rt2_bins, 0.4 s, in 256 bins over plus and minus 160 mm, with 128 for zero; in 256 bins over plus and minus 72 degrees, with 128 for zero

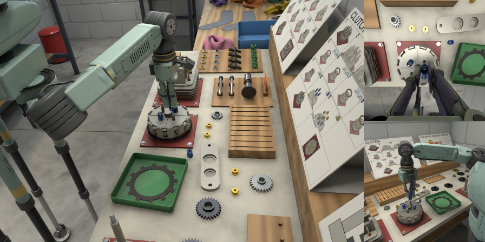R 620 77 146, 0 0 -100, 1 -100 0, 16. Base. Camera 832 -716 691, -18 77 -61, 98 16 -9

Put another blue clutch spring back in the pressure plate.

0 128 128 114 128 128 128 255 128 128 128
